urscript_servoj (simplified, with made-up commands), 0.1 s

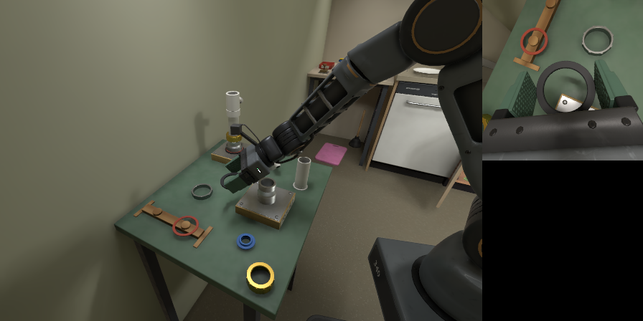R joints 34 28 116 98 36 47, 540 -192 123, 77 18 -61, 22 -97 -1, 75. Torso joints 520. Camera 404 302 513, 18 -81 -55, -98 -21 -1
servoj([0.5918, 0.4935, 2.0310, 1.7156, 0.6256, 0.8198])
rq_move(51)
set_torso([0.520])

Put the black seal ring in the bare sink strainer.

servoj([0.6925, 0.3999, 2.1509, 1.6821, 0.6716, 0.7840])
rq_move(59)
